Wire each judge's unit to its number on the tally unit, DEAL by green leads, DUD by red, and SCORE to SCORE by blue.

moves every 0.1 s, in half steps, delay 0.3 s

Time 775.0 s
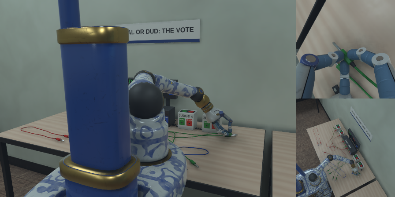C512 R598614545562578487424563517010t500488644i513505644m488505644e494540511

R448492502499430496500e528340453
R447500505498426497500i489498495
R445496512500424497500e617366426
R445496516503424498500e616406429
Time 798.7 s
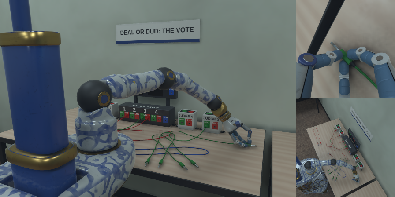C512 R615624527558578475429563531011t500485644i513504644m488504644e516540506

R500460500t500500501i490498496
R500480500m510498495
hold
Ri490499495
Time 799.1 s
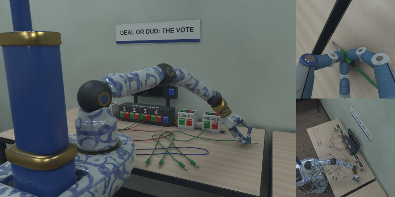C512 R615618527557578475429563531010t500488644i513504644m488504644e516534505

hold
R497484499t500501499i489498494m511498494
R494458502500498500500
R471446515501490502500
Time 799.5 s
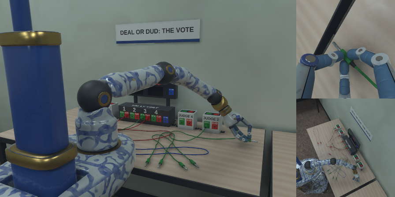C512 R615617527557578475429563531010t500488644i513504644m488504644e516534505

R435456533501478502500i488499495
R407472545499470503500m512498495
R396486550501466504500
R396494553500462507500
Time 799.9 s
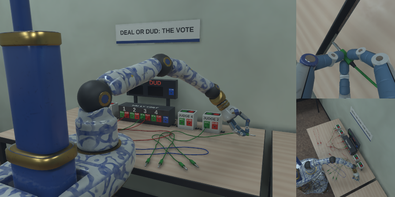C512 R608608530559578480426562525009t500488643i513504644m488504644e509520507

R394498551500460507500t500500501m512498494
R394498551499460506500
R399500551499458506500m513499494
R399500551499456506500i487499494
